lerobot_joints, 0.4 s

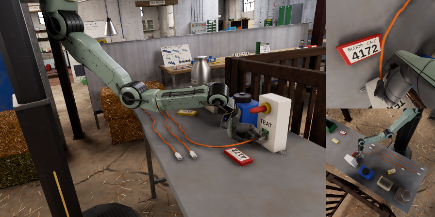R joints 56 39 59 26 -72 -165, 571 -594 44, 58 -66 -47, 19 68 -71, 0, tips 22 41 128, 25 67 131, 8 52 89, -14 49 80. Torso joints 680. Base. Camera -130 -1016 482, 51 79 -34, 82 -57 -9
{"j1.pos": 56.1, "j2.pos": 38.6, "j3.pos": 59.2, "j4.pos": 26.0, "j5.pos": -72.0, "j6.pos": -165.4, "grip.pos": 0, "thumb_x.pos": 22.1, "thumb_y.pos": 41.2, "thumb_z.pos": 128.3, "index_x.pos": 24.8, "index_y.pos": 66.8, "index_z.pos": 130.8, "middle_x.pos": 8.3, "middle_y.pos": 52.0, "middle_z.pos": 89.5, "ring_x.pos": -13.8, "ring_y.pos": 48.8, "ring_z.pos": 79.9, "t1.pos": 680.3, "forward.pos": 0.0, "left.pos": 0.0, "turn_left.pos": 0.0}

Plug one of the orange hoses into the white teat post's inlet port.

{"j1.pos": 55.1, "j2.pos": 41.7, "j3.pos": 54.0, "j4.pos": 25.9, "j5.pos": -70.4, "j6.pos": -165.5, "grip.pos": 0, "thumb_x.pos": 22.5, "thumb_y.pos": 47.6, "thumb_z.pos": 126.4, "index_x.pos": 25.6, "index_y.pos": 60.2, "index_z.pos": 128.0, "middle_x.pos": 8.4, "middle_y.pos": 52.0, "middle_z.pos": 86.5, "ring_x.pos": -13.8, "ring_y.pos": 48.8, "ring_z.pos": 76.9, "t1.pos": 680.4, "forward.pos": -0.1, "left.pos": 0.0, "turn_left.pos": 0.0}
